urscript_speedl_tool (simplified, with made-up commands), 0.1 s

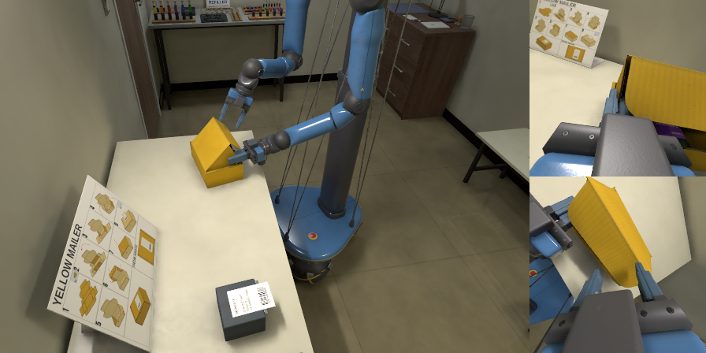R -129 748 1211, -42 86 -29, -90 -43 2, 61. L -118 824 1064, -90 10 -43, -44 -2 90, 6. Base. Camera 929, 1 65 76, 100 -2 0

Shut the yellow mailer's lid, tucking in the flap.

right: speedl(in_tool([0.085, 0.112, -0.001, 0.79, -0.37, -0.99]), a=5)
right: rq_move(88)
left: speedl(in_tool([0.000, 0.000, 0.000, 0.00, 0.00, 0.00]), a=5)
left: rq_move(255)
set_base([0.000, 0.000, 0.00])
